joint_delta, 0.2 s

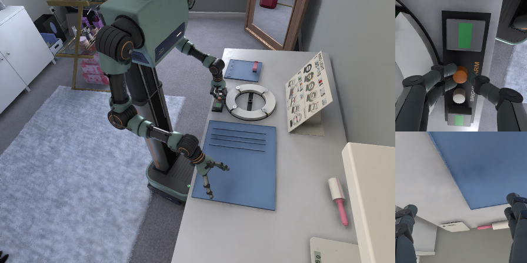R joints -13 10 101 9 -54 -88, 470 -290 137, 55 0 -83, 0 100 0, 126, tips 0 -75 146, 12 74 147, -12 74 147. L joints -36 10 106 8 -68 19, 204 290 44, 3 2 -100, -96 -27 -4, 12, tips 0 16 145, 12 -14 147, -12 -13 147. Torso joints 880. Base. Camera 706 -755 1121, -35 53 -77, 88 47 -8

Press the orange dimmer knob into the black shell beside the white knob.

Rt500500500i500500500m500500500 L505497486499508497488t500489496i500509497m500509497
